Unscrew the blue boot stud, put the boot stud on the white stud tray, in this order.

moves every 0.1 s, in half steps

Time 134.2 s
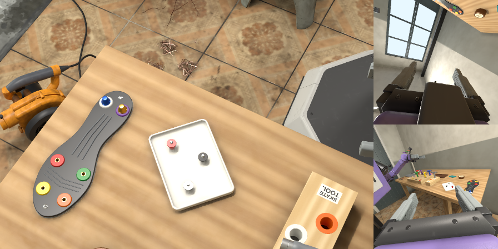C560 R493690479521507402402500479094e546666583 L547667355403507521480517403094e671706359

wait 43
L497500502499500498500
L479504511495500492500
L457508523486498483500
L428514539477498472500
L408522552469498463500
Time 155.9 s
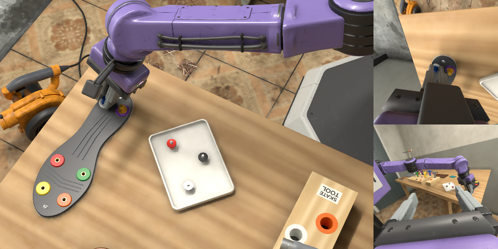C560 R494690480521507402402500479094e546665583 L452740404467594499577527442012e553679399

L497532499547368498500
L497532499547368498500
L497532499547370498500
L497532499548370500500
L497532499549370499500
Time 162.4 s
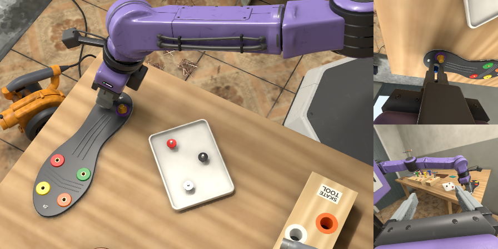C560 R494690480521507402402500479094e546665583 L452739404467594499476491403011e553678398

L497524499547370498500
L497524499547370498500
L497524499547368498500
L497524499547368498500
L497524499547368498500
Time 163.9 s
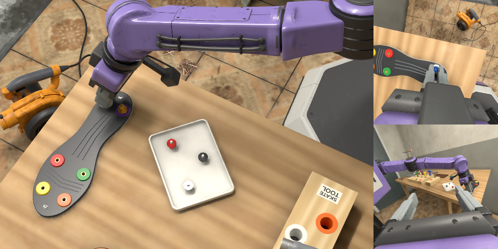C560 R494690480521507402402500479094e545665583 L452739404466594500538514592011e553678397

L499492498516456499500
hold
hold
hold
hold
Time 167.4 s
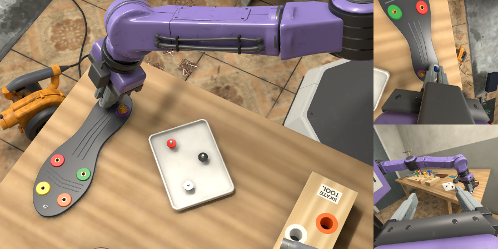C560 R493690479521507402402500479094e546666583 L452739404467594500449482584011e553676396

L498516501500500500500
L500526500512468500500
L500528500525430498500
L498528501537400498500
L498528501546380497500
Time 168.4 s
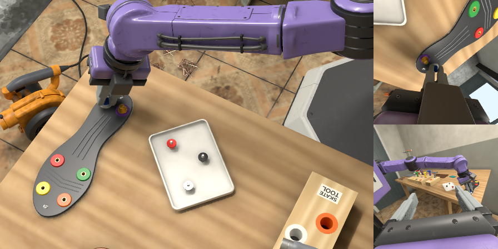C560 R494690480521507402402500479094e546666583 L452739404466594499410467471011e553677396

L497528499547370498500
L497528499547370498500
L497528499547370498500
L497526499547368498500
L497526499547368498500
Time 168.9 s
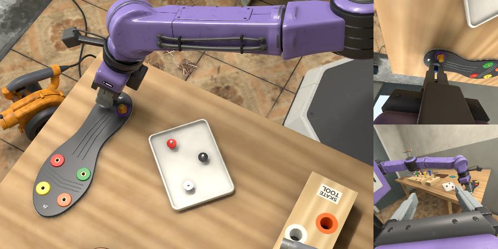C560 R494690480521507402402500479094e546666583 L452739404466594500466488407011e553677397

L497526499547368498500
L497526499548370497500
L497524499548370497500
L497524499547370498500
L497524499547368498500
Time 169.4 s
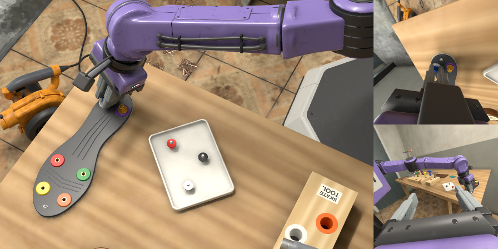C560 R494690480521507402402500479094e546666583 L452739404467594499564522426011e553678397

L497524499547368498500
L497524499549368499500
L497524499548370500500
L497526499548370500500
L497526499547370498500
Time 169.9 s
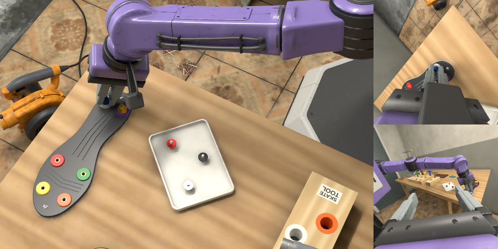C560 R494690480521507402402500479094e546666583 L452739404466594499594533509011e553677397

L497526499547368498500
L499526498547368498500
L499522498547372498500
L499508498538396497500e502492499
Re500500500 L499494498528426496500
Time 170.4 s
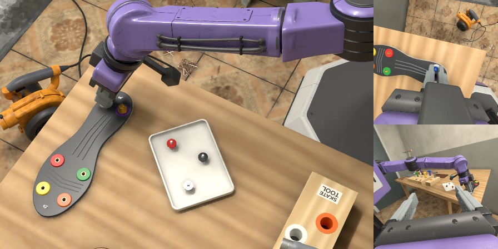C560 R493690480521507402402500479094e546666583 L452739404466594500537513592011e553677396

L499492498515458497500
hold
hold
hold
hold
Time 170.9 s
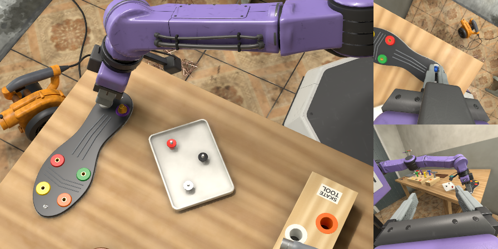C560 R493690479521507402402500479094e546666583 L452738404467595500520507598010e553675396

L499498498494514502510
L499500498487534501500
L500500500475570502500
L501502502464602499500
L500502500457624499500
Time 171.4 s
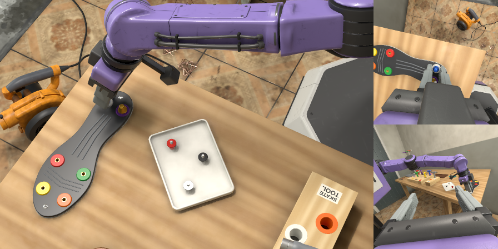C560 R493690479521507402402500479094e546666583 L452738404467594500551518584020e553675396

L500502500454630499500
L500502500455632500500
L500500500455632500500
L500500500455632500500
L500500500452632500500
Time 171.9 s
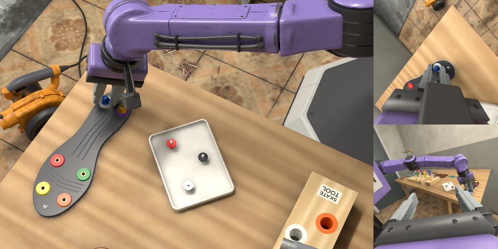C560 R493690479521507402402500479094e546666583 L452738404467594500594533496020e553675396

L500500500452632500500
L500500500453632502500
L500500500455632500500
L500500500455632500500
L500500500454632499500
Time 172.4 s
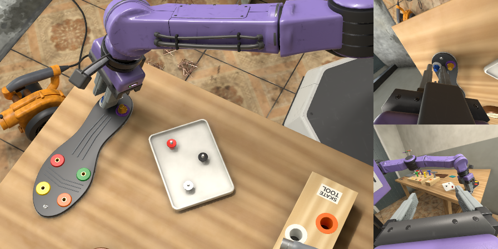C560 R493690479521507402402500479094e546665583 L452738404467594500553518417020e553675396

L500500500453632502500
L500500500453632502500
L499500498455634500500
L501500497454632499500
L500500500454632499500
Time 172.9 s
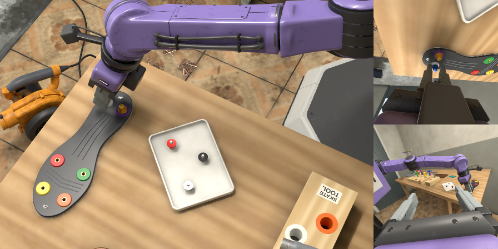C560 R493690479521507402402500479094e546666583 L452738404467594500451483415020e553676396

L500500500453632502500
L500500500453632502500
L502500499455632500500
L500500500454632499500
L500500500454632499500
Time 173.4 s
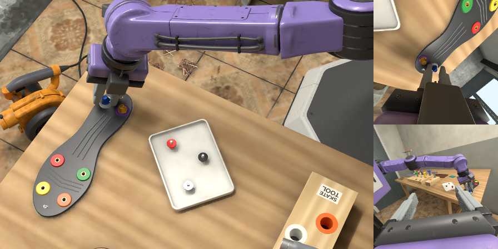C560 R493690479521507402402500479094e546666583 L452738404467594500406467502020e553675396

L501502502452632500500
L500502500453632502500
L502502499457626499480
L500504500470590498500
L499506503486544500500
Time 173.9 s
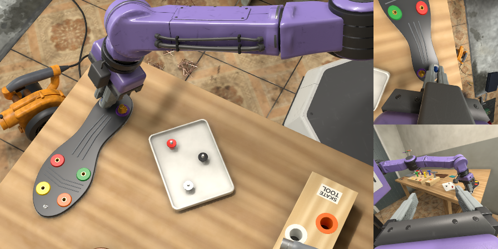C560 R493690479521507402402500479094e545666583 L452739404467594500449482584011e553676396

L499516503500498500500
L501526502512468500500
L500528500526432500500
L499528503538400499500
L499528503544378498500
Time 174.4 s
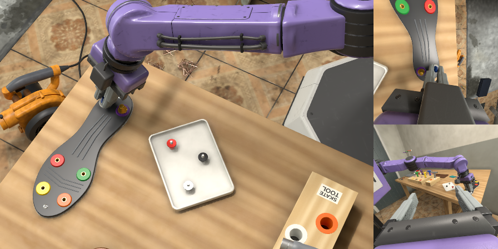C560 R494690480521507402402500479094e546665583 L452739404466594499429475566011e553676396

L498528501548372497500
L498528501548370497500
L498528501548370500500
L498528501547370498500
L498526501547370498500
